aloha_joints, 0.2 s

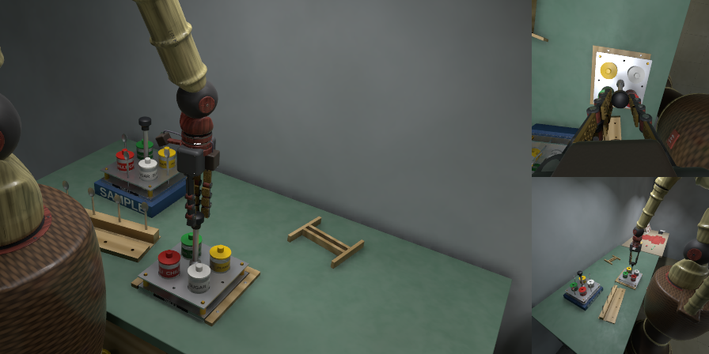R joints 16 2 44 111 0 23 54, 419 -108 206, 1 0 -100, -94 -35 -1, 33. Torso joints 386. Base. Camera -297 -838 896, 69 52 -50, 64 -77 8
[0.273, 0.028, 0.767, 1.940, 0.002, 0.396, 0.936, 0.25, 0.386, 0.000, 0.000, 0.000]

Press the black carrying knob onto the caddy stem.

[0.273, 0.024, 0.765, 1.942, 0.002, 0.402, 0.935, 0.36, 0.387, 0.000, 0.000, 0.000]
